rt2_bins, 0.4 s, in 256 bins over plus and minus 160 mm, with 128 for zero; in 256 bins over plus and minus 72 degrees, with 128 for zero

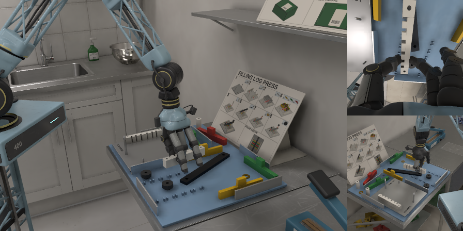R 613 171 904, 6 -4 -100, 73 -68 7, 15, tips 0 -20 175, 30 95 176, 0 18 177, -30 95 176. Camera 896 -881 1489, -24 90 -37, 97 24 -4

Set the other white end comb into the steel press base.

0 73 168 127 128 128 118 255 128 128 128 128 128 128 128 128 128 128 128 128
